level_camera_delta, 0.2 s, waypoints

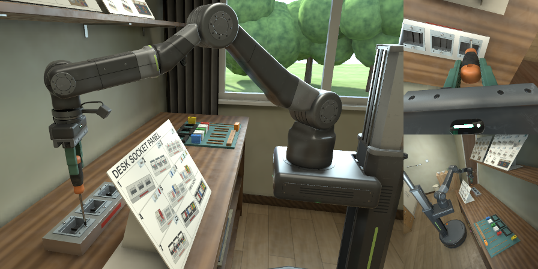R -317 319 694, 0 100 0, 8 0 -100, 31. Base. Camera 541, 0 32 95, 100 0 0

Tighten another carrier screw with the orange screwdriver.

R501502501499610501491 B500499500
